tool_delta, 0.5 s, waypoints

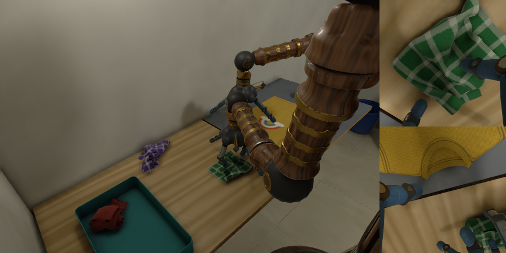R 195 654 991, -1 100 1, -37 0 -93, 90, tips 0 -55 179, 146 0 158, 0 55 179, -145 0 158. L 139 749 820, 0 100 0, -78 0 -62, 85, tips 0 53 179, 146 0 158, 0 -52 179, -146 0 157. Base. Camera 778, -4 57 82, 100 8 0

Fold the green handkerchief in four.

R500501500t500500500i500500500m500500500r499500499 L501514450500500500499t500501500i500500500m500500500r500500500 B500500500
